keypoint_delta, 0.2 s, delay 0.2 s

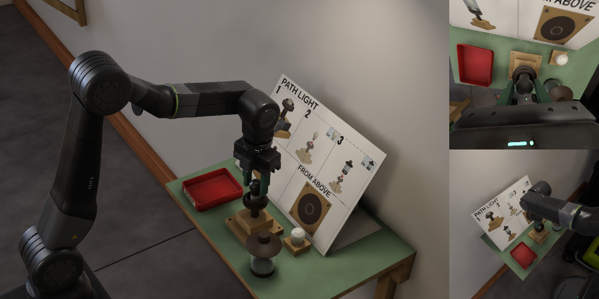R 79 1017 1143, 0 100 0, 72 0 -70, 43. Camera 1167, 0 62 78, 100 0 0

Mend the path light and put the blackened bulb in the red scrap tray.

R500500499511499490489499512
